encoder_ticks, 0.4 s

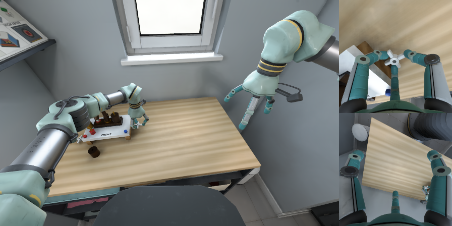R joints 105 54 -83 110 -123 133 100, 439 -283 321, 0 0 -100, 0 100 0, 142, tips 0 -82 147, 71 41 147, -71 41 147. L joints 80 20 -98 56 -121 93 -74, 625 187 42, -1 5 -100, 12 -99 -6, 37, tips 0 29 146, 21 -14 145, -20 -14 145. Torso joints 427. Base. Camera 110 -2 627, 72 -1 -69, -1 -100 0
3248,2662,1106,3298,645,3559,3183,142,0,-82,147,71,41,147,-71,41,147,2963,2273,936,2681,666,3110,1207,37,0,29,146,21,-14,145,-20,-14,145,427,0,0,2048

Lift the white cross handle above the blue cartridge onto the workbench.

3248,2662,1106,3298,646,3559,3183,142,0,-82,147,71,41,147,-71,41,147,2940,2258,938,2661,662,3086,1216,22,0,23,144,18,-10,143,-17,-9,144,427,0,0,2048
